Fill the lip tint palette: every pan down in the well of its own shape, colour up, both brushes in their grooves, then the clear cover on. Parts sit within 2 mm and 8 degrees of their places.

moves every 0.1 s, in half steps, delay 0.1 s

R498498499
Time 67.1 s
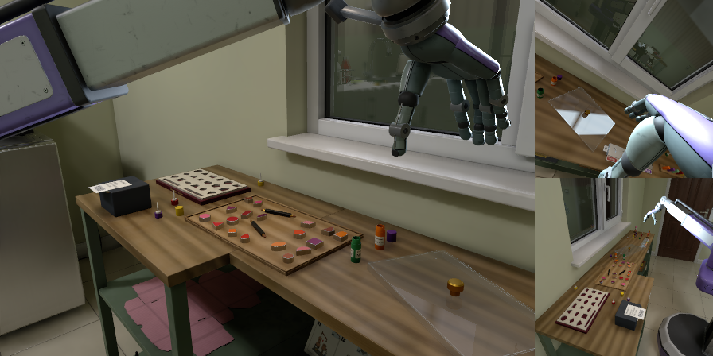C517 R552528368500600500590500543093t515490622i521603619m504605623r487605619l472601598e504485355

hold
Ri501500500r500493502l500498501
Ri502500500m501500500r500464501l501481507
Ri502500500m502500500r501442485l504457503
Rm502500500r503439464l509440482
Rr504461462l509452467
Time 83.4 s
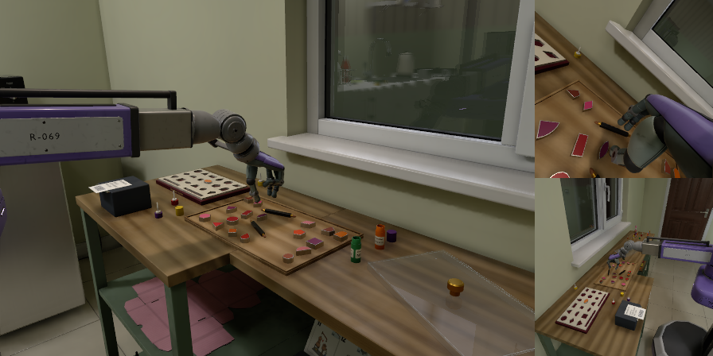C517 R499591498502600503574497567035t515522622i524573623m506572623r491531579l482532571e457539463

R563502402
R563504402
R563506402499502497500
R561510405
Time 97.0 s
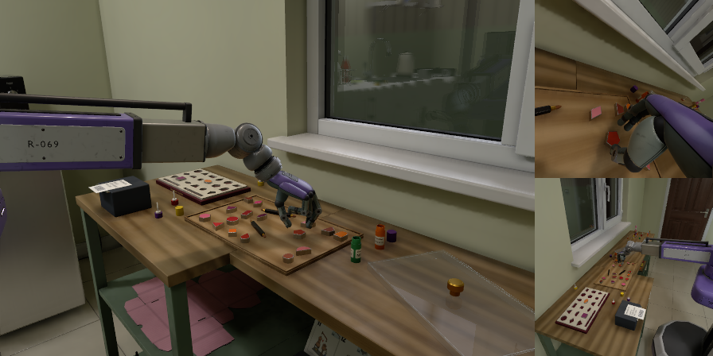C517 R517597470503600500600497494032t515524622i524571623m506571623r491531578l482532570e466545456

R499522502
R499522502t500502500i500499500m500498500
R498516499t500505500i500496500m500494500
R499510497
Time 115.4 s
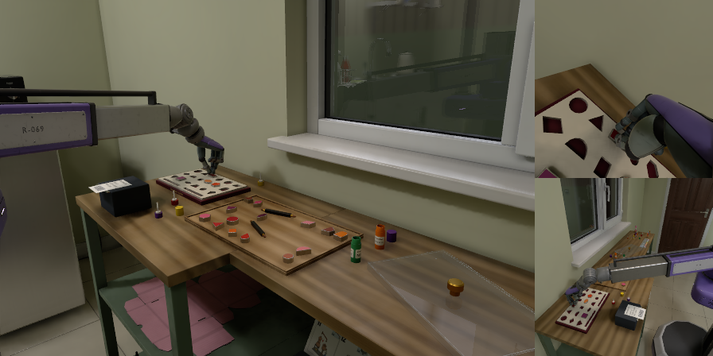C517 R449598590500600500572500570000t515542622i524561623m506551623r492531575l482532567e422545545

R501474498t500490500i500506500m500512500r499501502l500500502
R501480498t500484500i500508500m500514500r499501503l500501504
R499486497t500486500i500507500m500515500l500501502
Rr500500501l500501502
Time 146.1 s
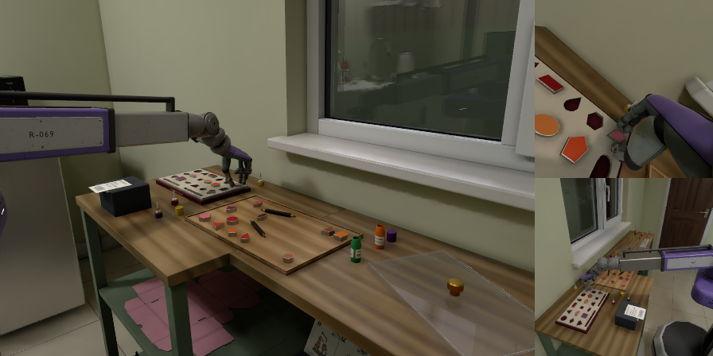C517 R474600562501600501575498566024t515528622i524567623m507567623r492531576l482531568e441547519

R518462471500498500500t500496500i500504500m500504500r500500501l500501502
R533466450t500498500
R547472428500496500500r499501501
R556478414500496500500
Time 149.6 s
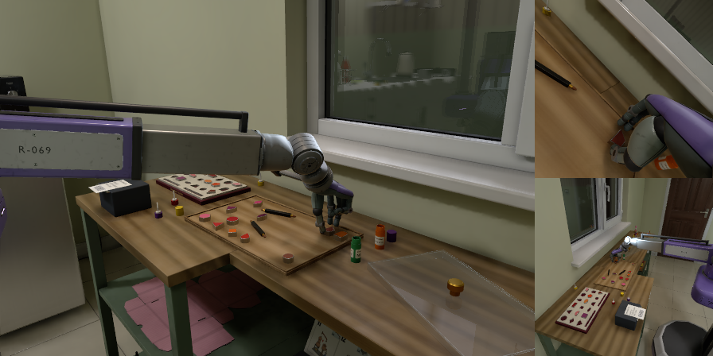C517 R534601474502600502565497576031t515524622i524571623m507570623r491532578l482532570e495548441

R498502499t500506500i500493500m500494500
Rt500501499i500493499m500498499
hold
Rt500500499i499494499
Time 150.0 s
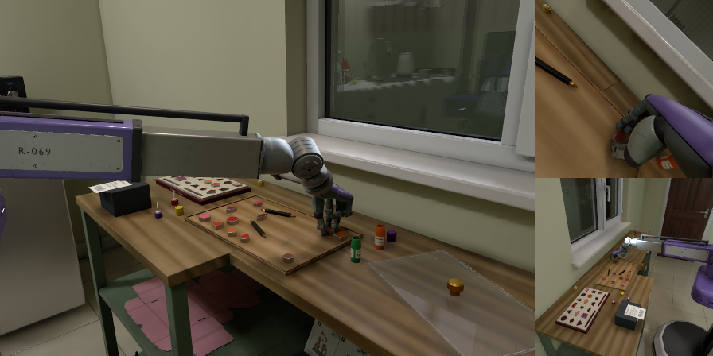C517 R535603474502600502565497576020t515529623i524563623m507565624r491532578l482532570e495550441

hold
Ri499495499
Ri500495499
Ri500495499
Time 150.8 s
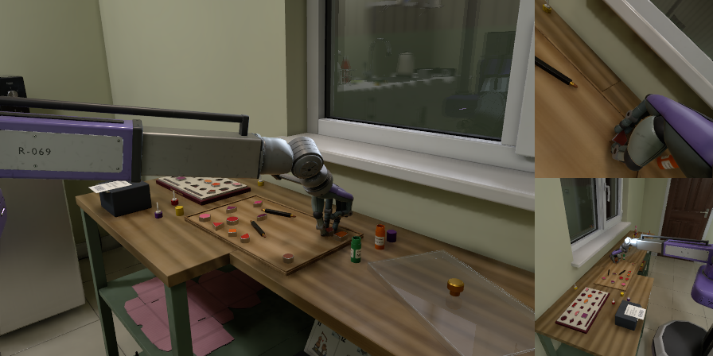C517 R534603474502600502564497576018t515527622i524555621m507565623r491532578l482532570e495550441

Rl501500498
hold
hold
R498486499
R496474500500498500500
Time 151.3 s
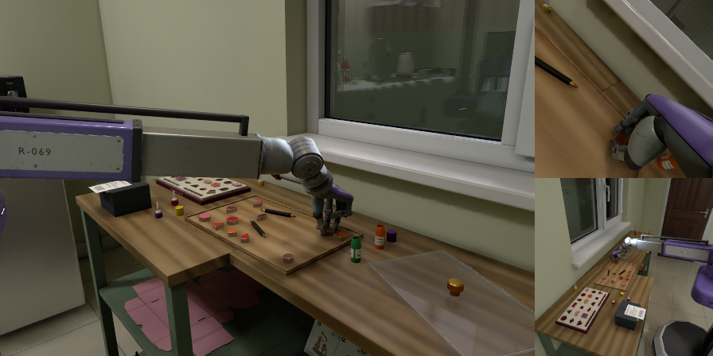C517 R534603474502600502564497576018t515528622i524556622m507566623r491531576l482532568e495550441

R485462512500492500500
R470458527500484500500
R449462546500474500500
R434470560502466501500
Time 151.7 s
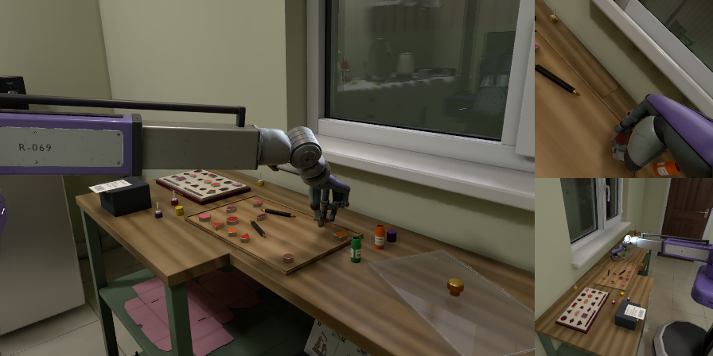C517 R532597476502600502560497580018t515528622i524556622m507566623r491531575l482532568e493545443

R422478572502460501500
R417484576502458501500
R417486576500456500500
R419488577502456501500
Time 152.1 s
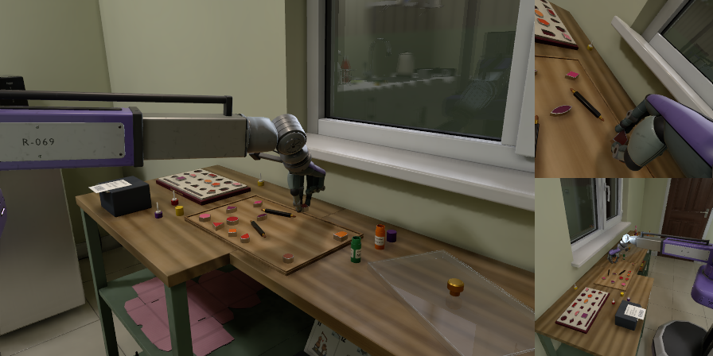C517 R518592489502600503539497592018t515528622i524556622m507566623r491531575l482532568e487541451

R417490576502456501500
R416492578502458501500
R417494576499458502500
R417494576501456503500
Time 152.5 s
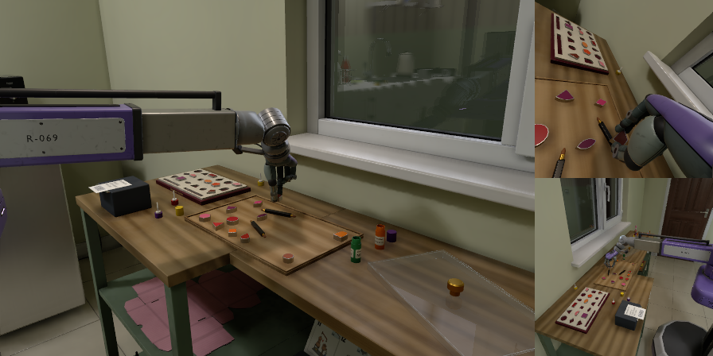C517 R502591504501600503512497599018t515528622i524556622m507566623r491531575l482532568e480539463

R417494576501456503500
R420496575502458501500t500503500r500500498l501500499
R419498577502456501500
R417498576502456501500
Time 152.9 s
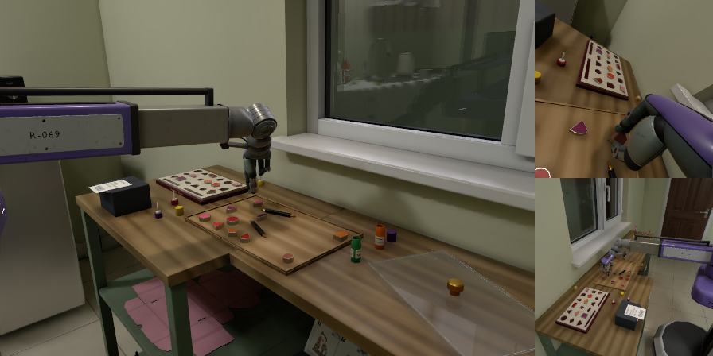C517 R486590519500600503483497598018t515528622i524556622m507566623r491531575l482532568e474539477

R417498576502456501500
R417498576500458500500
R419502577499458502500
R420502575501458503500
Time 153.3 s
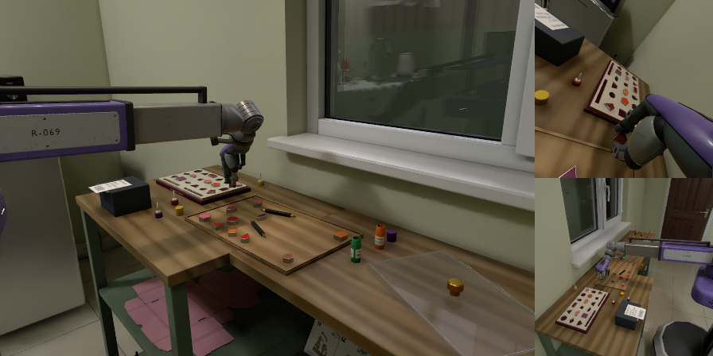C517 R470590535499600503455497589018t514528622i524556622m507566623r491531574l482532567e468539493

R420504575501458503500
R417504576502456501500
R418508574502458501500
R422510572502460501500
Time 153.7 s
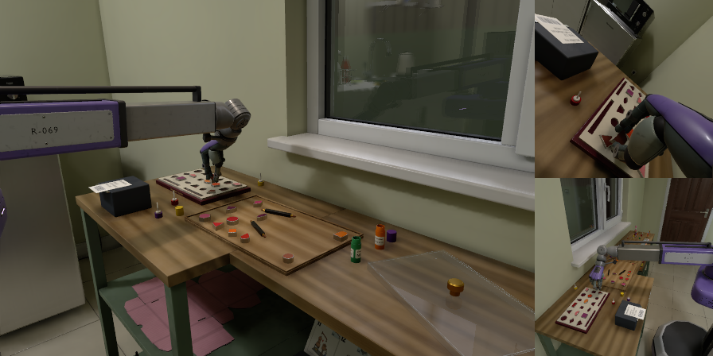C517 R454591550498600502432497573018t514528622i524556622m507566623r491531574l482531567e461540512

R431514563500464500500
R444516552500470500500
R465520532502482501500
R481520515502490501500
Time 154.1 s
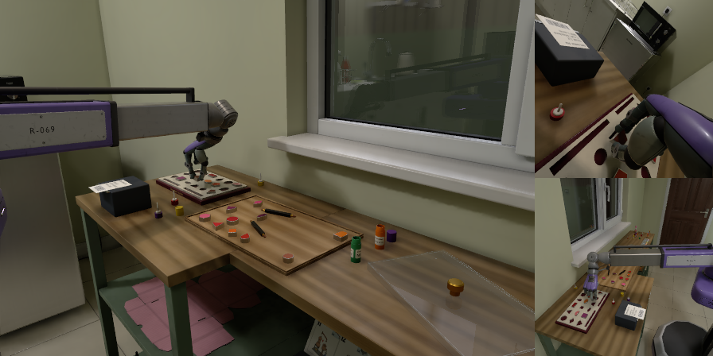C517 R441594562498600501416497554018t514528622i524556622m507566623r491531574l482531567e453542529

R493514505
hold
hold
hold
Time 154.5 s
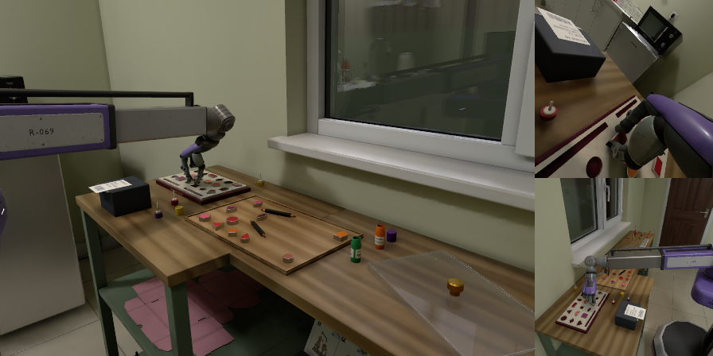C517 R438598565497600502413497550018t514528622i524556622m507566623r491531574l482531567e451545532

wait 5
R500500496499498497500
R503504495497496494500t500502500
R502508496t500501500m500499500
R501508498499498497500t500499500i500501500m500501500r500500501l500500501
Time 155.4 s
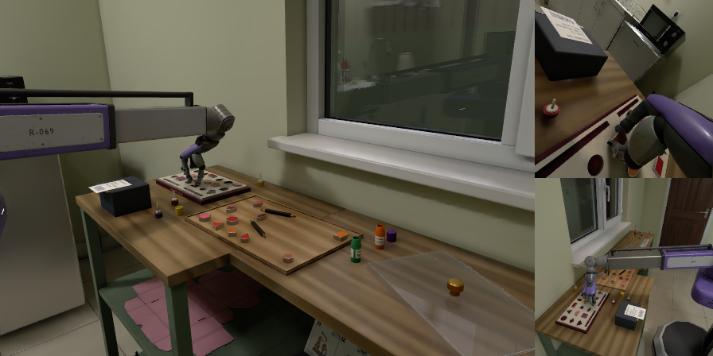C517 R439598565500600501413499549019t514528623i524556622m507566623r491531574l482531567e451545533

R499506497r500500501l500500501
R499504497t500499500m500501500r500500499l501500500
Rt500499500i500502501m500501500r500500499l500500499
Rt500497500i500504501m500504500
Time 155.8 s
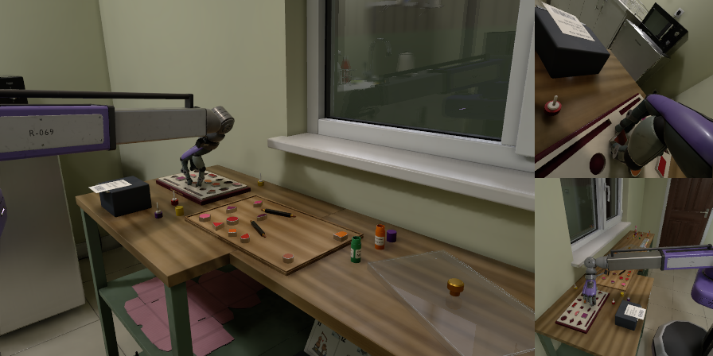C517 R439600565500600500412500548021t514526623i524557622m507567623r492531575l482531567e451547533

Rt501496500i500508501m500506500r500500501l500500501
Ri500510501m500504500r500500502l501501502
Rt501500499i500508500m500501499
Rt500502500i500505500m500498500r500501502l500501502
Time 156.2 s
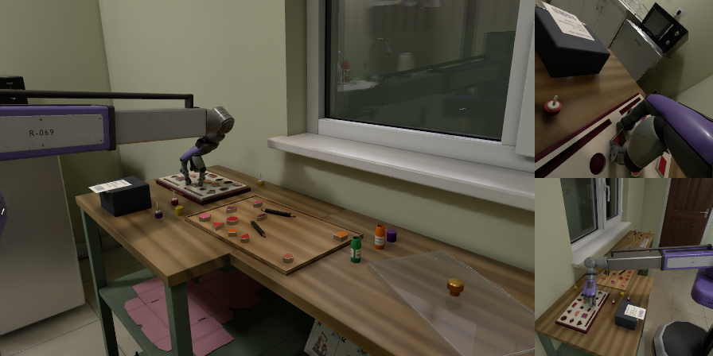C517 R439600565500600500412500548032t515523623i524567623m507572623r492531576l482532568e451547533

Rt500502500
Rm500498500l500500502
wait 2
R500484496
R504470488t500502500i500499500m500498500
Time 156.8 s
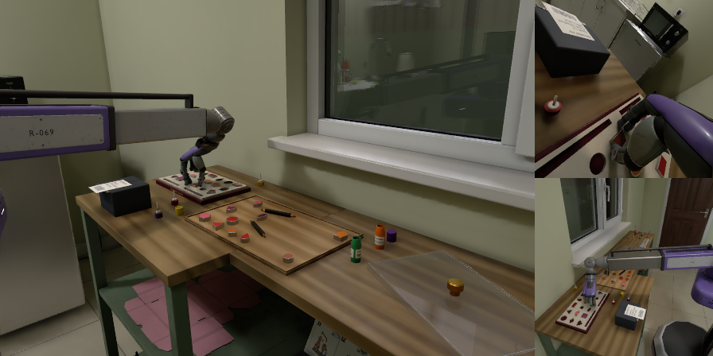C517 R439600565500600500412500548030t515525622i524570623m507570623r492532578l482532570e451547533

R515462467
R525466443m500499500
R536474419
R544478403
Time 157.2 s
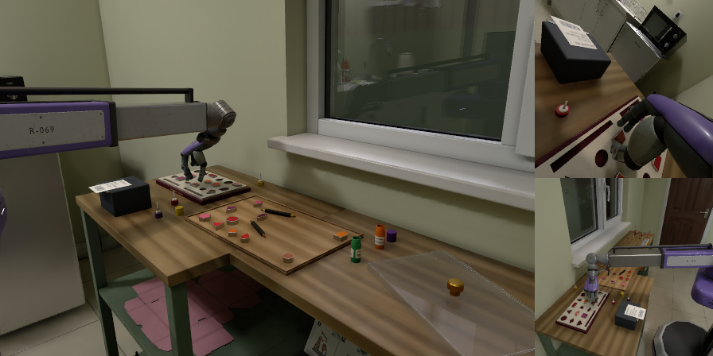C517 R441595559500600501412500548027t515526622i524569623m507568623r492532578l482532570e453542528

R549482395502498501500
R549486390
R549490390499498502500
R549492390
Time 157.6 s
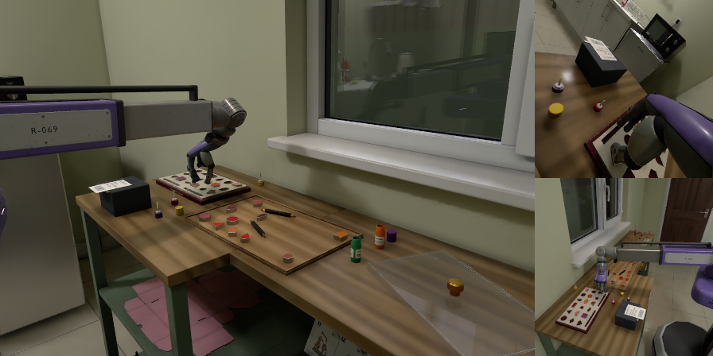C517 R450591540500600502412499548027t515527622i524569623m507568623r492532578l482532570e460539510

R550494391
R551496389499498502500
R551496389
R550498388
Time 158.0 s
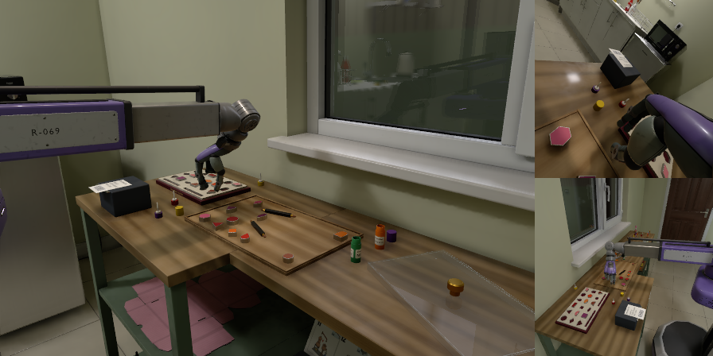C517 R460590519499600502412498547027t515527622i524569623m507568623r492532578l482532570e468539491

R550500388
R551502389499498502500
R551504389
R551506389
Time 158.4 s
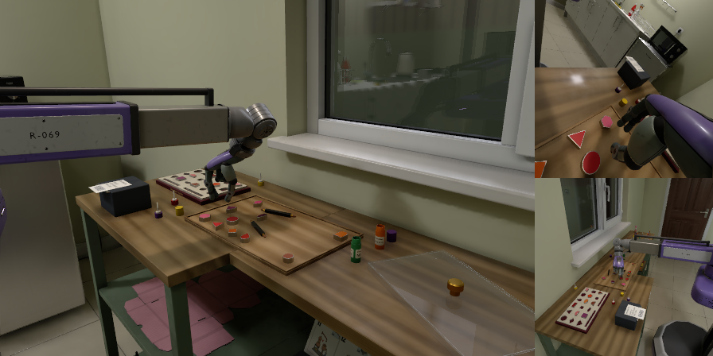C517 R470590498498600502412497547027t515527622i524569623m507568623r492532578l482532570e476539473

R550508393
R548512396
R541516409499498502500
R533518425
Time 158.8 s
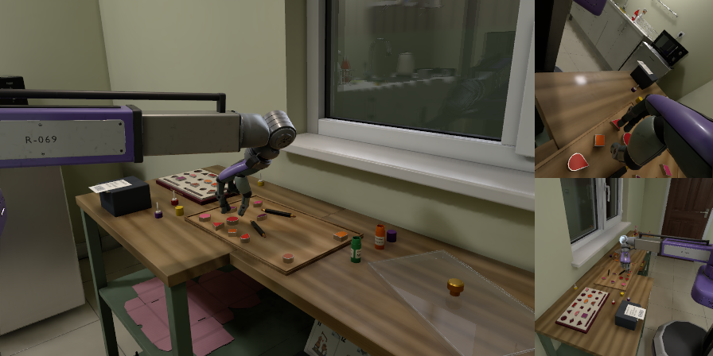C517 R479592477497600502411496546027t515527622i524569623m507568623r492532578l482532570e484541456

R524522449
R514522469
R505514487
hold
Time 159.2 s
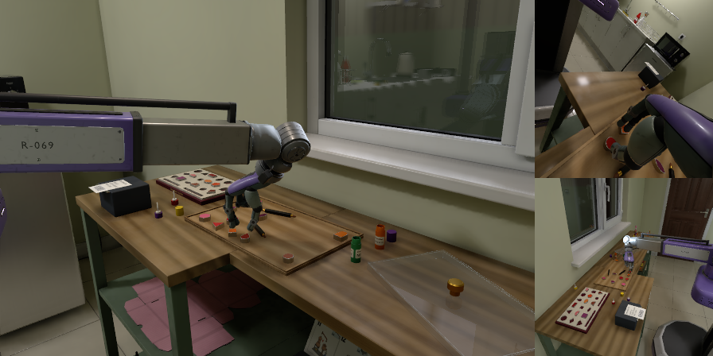C517 R484596466496600502411495545027t515527622i524569623m507568623r492532578l482532570e489544447

hold
hold
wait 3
R504508497
R504518497500502500500
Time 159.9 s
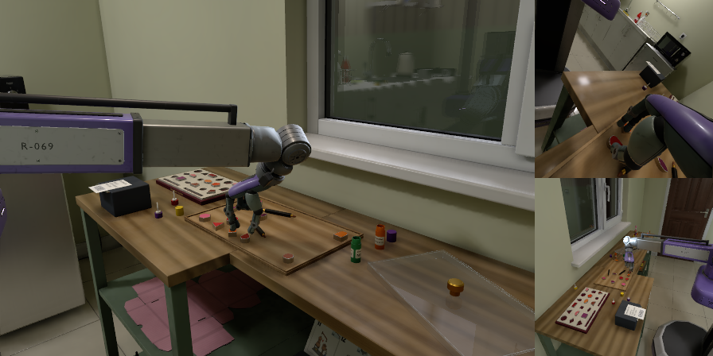C517 R485597466496600502411496545027t515527622i524569623m507568623r492532578l482532570e489545447

R504524497
R501522498t500503500i500497500m500499500
R501516498t500506499i500494499m500495500
R499510497i500493499
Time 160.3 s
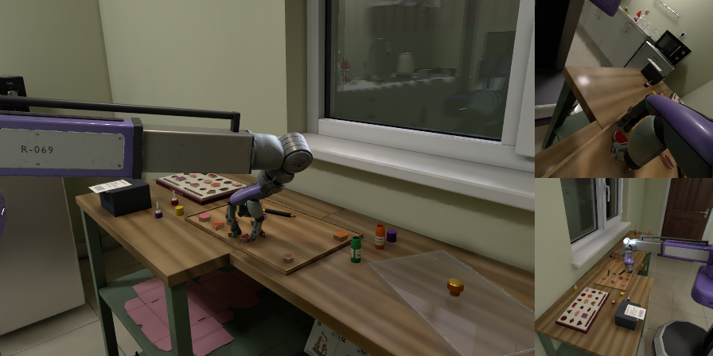C517 R485602466496600502411496546025t515528622i524567623m507568623r492532578l482532570e490549446

Rt500505499i500495499m500495500
R498500499t500499500i500498500m499500500
Ri500499500
Ri500498500
hold
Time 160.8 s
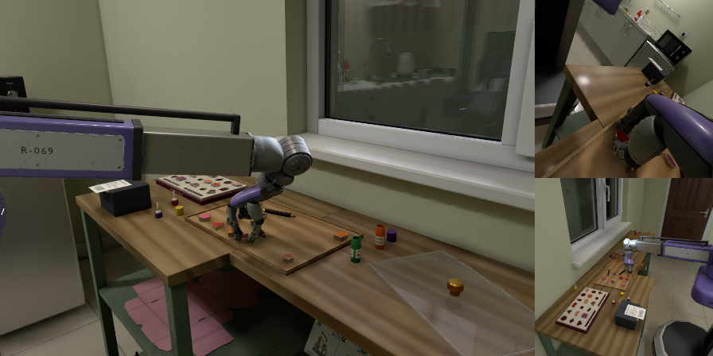C517 R485603466496600502411496546018t515530622i524562623m506565623r492532578l482532570e490550446

Ri500498500m501500500
Ri500498500
Ri500497499
Rt500501500i499500500
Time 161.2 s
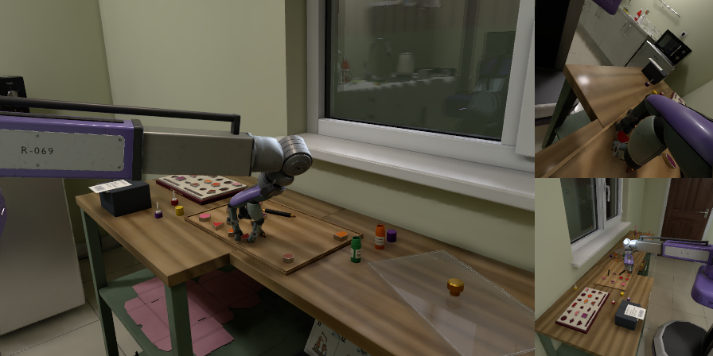C517 R485603466496600502411496546018t515530622i524560622m506565623r492532578l482532570e490550446

R499492497t501503499i499500500m500499500r500499499l501500500
R499480497r500499498l501500499
R498468508500502500500r500499497l501500498
R493460526500504500500t500502500i500498500
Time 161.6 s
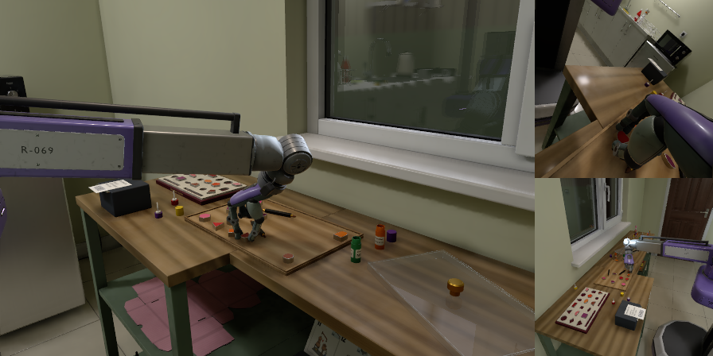C517 R485602466496600502411496546017t515531622i523561623m507565623r492531577l482532569e490549446

R486460553500508500500
R479466579500512500500r500499498
R474472601500516500500
R471478611501516498500
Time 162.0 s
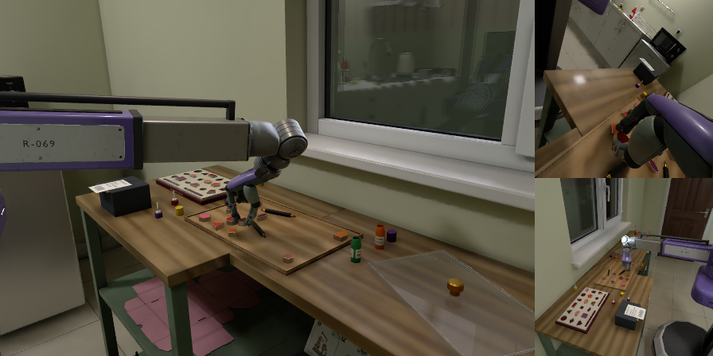C517 R483595475496600501414496550017t515530622i523560622m507564623r492531575l482532568e488543453

R468484617503518499500
R467488618503518499500
R470490617502518501500
R469490619502518501500
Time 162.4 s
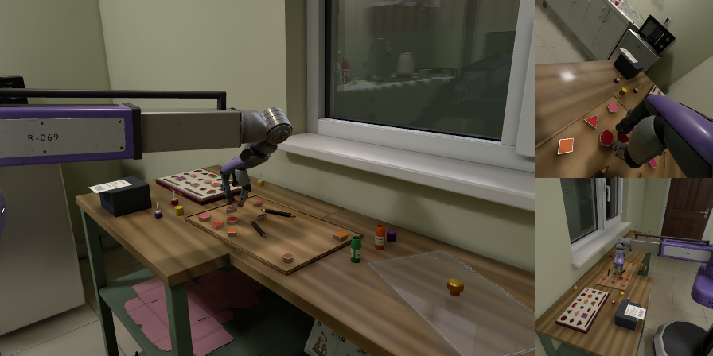C517 R477591497497600501420497560017t515530622i523560622m507564623r492530575l482532567e482540469

R469492619502520501500
R470494617503520499500
R470496617503518499500
R469498619503518499500
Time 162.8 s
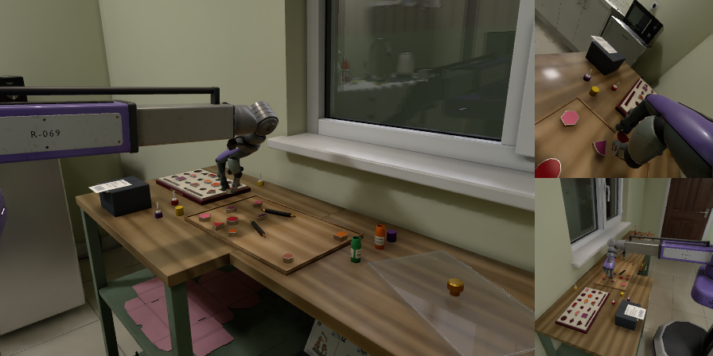C517 R471590520497600501428497569017t515530622i523560622m507564623r492530575l482532567e476539487

R469500619503518499500
R470500617503520499500
R470502617503518499500
R470504617503518499500
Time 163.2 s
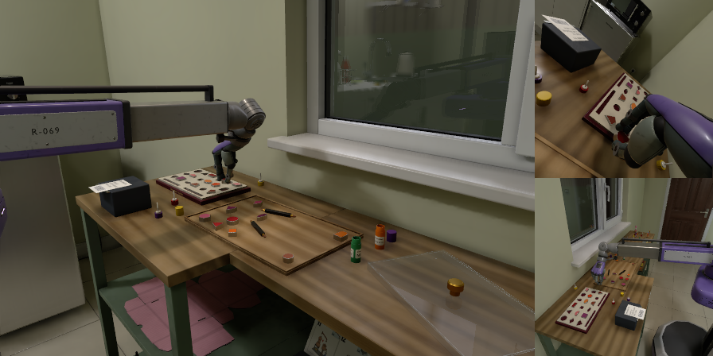C517 R466590543497600502437497577017t515530622i523560622m507564623r492530575l482532567e470539505

R469508615503518499500
R471510611503518499500
R474512601503516499500
R478514585503514499500
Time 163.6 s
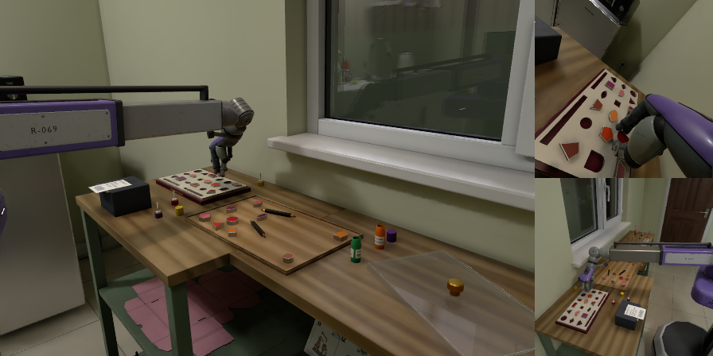C517 R460592566498600502446497584017t515530622i523560622m507564623r492530575l482532567e463541524

R484518561503510499500
R490522536503506499500
R494520515
R496512503500502500500
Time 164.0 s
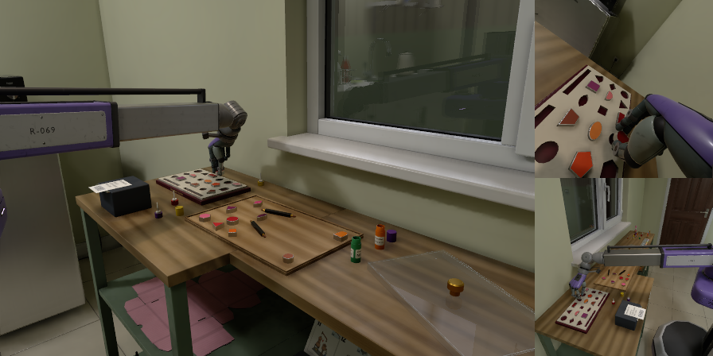C517 R457596579498600503452496588017t515530622i523560622m507564623r492530575l482532567e460544535

R498502499
hold
hold
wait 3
R500500496502502496500
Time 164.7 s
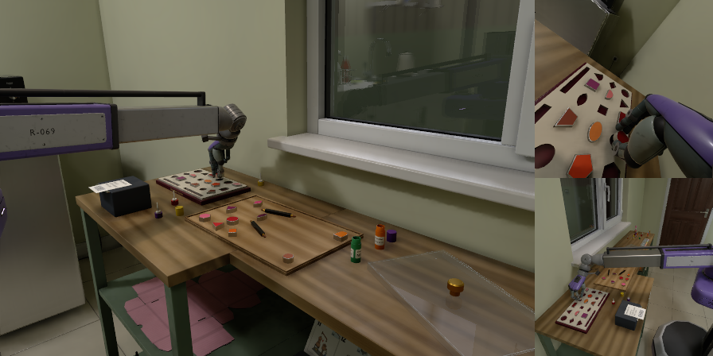C517 R456598580498600503453497588017t515530622i523560622m507564623r492530575l482532567e459546535

R498504495503502495500t499501500i500499500
R498508495t500501500i500499500r500500499
R499508497t501500500i500501500m500501500r500500501
R501506498t501499500r500499500
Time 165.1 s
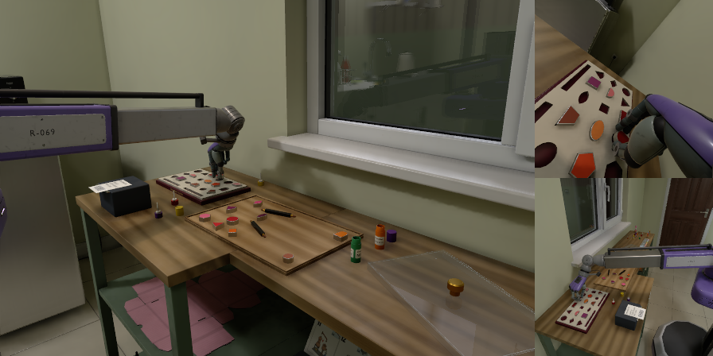C517 R456599580500600504454497589017t515530622i524560622m507564623r492530575l482532567e458547534

R498504499t500499500i500502500m500502500r500500499
Rt500498500i500502500r500500499
Rt500497500i500506501m500503500r500501501l500500501
Rt500497500m500502500
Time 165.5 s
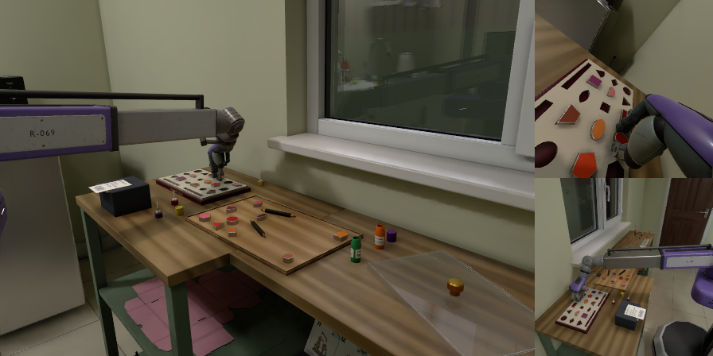C517 R456600580500600504454497589020t515529622i523562623m507566623r492530575l482532567e458548534

Rt500497500i500504500m500501500
Rt500497500
Rt501497500
Rt501497500
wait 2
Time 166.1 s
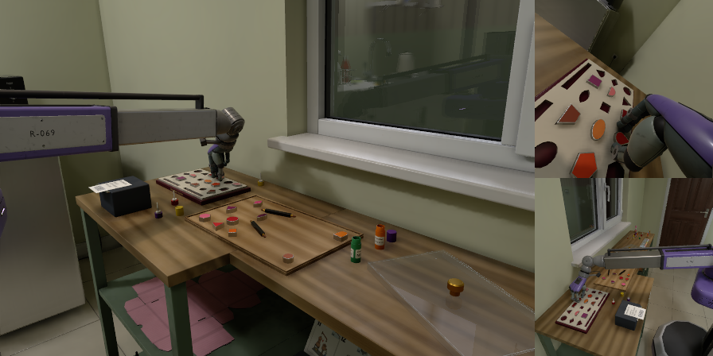C517 R456600580500600504454497589027t515526621i523567623m507568623r492531576l482532568e458548534

hold
R502484496t500499501
R503470490t500500501i500498500m500498500r499500502l500501503
R513462471502498501500t500504501
R522466450t500503499i500497499r499500500l500500501
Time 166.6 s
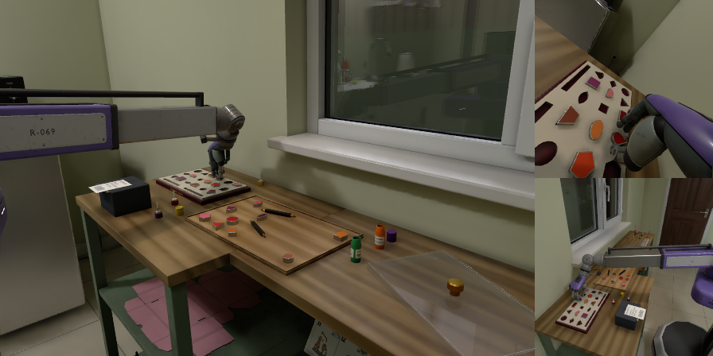C517 R457597579500600504454497589026t515525622i523566623m507567623r491531578l482532569e458546534

R532472426500496500500t500504500i500499500r500501500l500500501
R539476412500494500500i500501500
R545480402500492500500
R547486398499492502500
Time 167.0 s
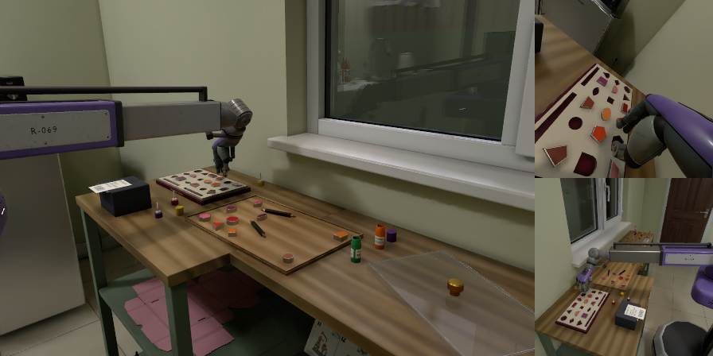C517 R463592565500600505451496587021t515529622i524565623m507566623r491532579l481532571e463541523

R546490395499492502500r500499499
R546492395499492502500
R548492396499492502500
R549494395497492501500
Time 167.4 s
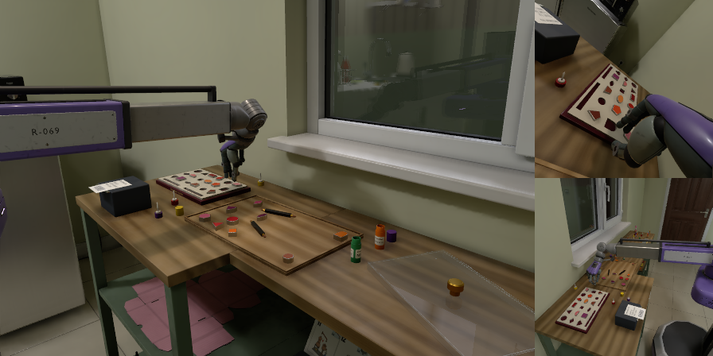C517 R472591545499600505446495584021t516530622i523566623m507566623r491531578l481532571e472540506

R549498395497492501500
R548500396500492500500
R548504396500492500500
R548504396499492502500
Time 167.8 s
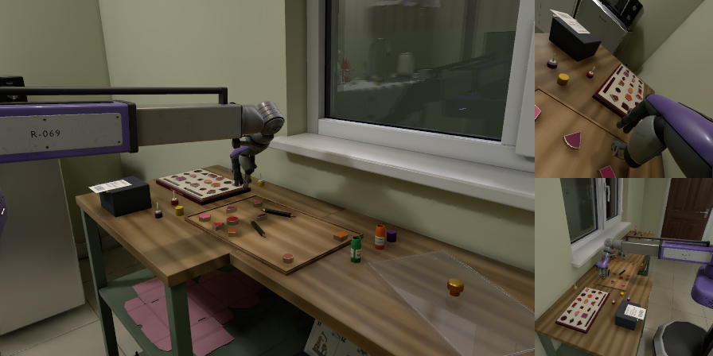C517 R482591525498600505442495581021t516530622i523566623m507566623r491531578l481532571e481540489

R547508398497492501500
R543510405497492501500
R537514418497492501500
R530518434
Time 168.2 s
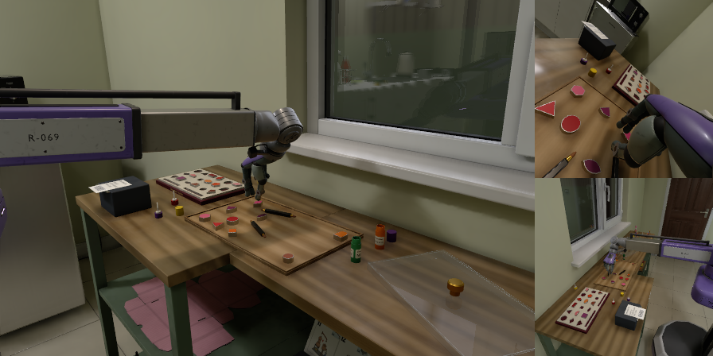C517 R491593506497600504438495578021t516530622i523566623m507566623r491531578l481532571e489541474

R520522454500496500500
R509522473
R505514487
hold
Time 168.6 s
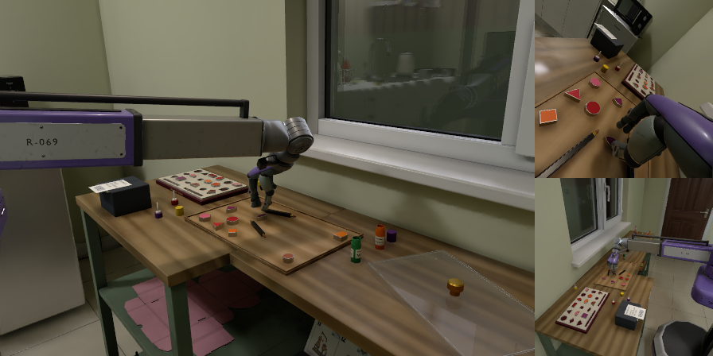C517 R494597498497600504436495577021t516530622i523566623m507566623r491531578l481532571e494545466

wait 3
R498498499
hold
hold
R499506497
R500516496
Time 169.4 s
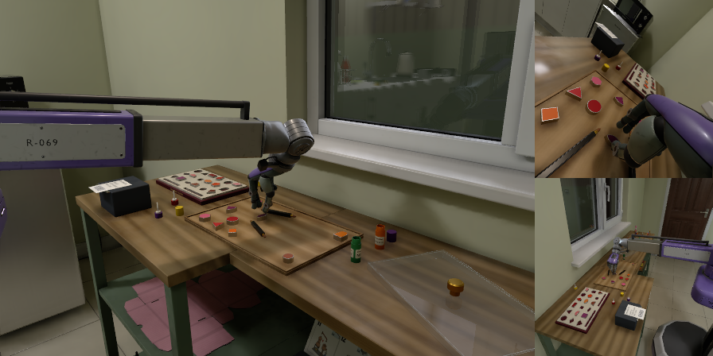C517 R494597498497600504436495577021t516530622i523566623m507566623r491531578l481532571e494546466

R500522496
R499522497498502499500t499503500i500495500m500498500
R498516499t499506500i500492499m500494500
R500510500500500500500
